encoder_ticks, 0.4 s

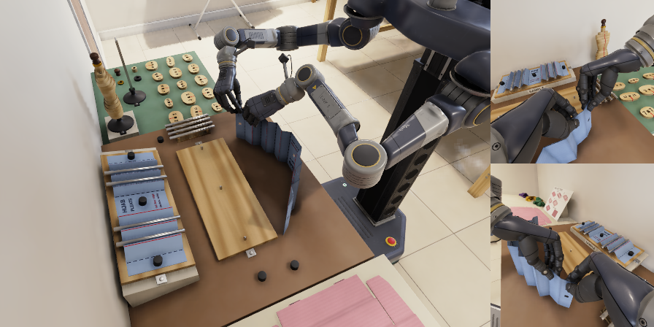R joints 61 68 -69 79 106 -77 -21, 506 -221 135, -24 42 -88, 76 65 10, 0, tips 15 42 124, 21 52 126, 5 53 124, -13 47 122, -27 50 109. L joints -1 75 -82 93 29 -76 104, 482 -176 134, 11 -46 -88, -99 -4 -11, 0, tips 16 -43 124, 21 -55 125, 4 -50 125, -13 -48 121, -27 -49 109. Torso joints 491. Base. Camera 812 565 790, -26 -62 -74, -92 39 -1
2743,2824,1263,2952,3259,1167,1814,0,15,42,124,21,52,126,5,53,124,-13,47,122,-27,50,109,2039,2897,1113,3102,2377,1182,3232,0,16,-43,124,21,-55,125,4,-50,125,-13,-48,121,-27,-49,109,491,0,0,2048

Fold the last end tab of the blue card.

2622,2872,1276,2780,3339,1035,1621,0,20,75,105,19,29,115,5,43,119,-13,47,122,-27,49,110,2036,2900,1116,3097,2382,1177,3230,0,20,-76,105,19,-34,115,5,-40,120,-13,-48,121,-27,-50,109,490,0,0,2048
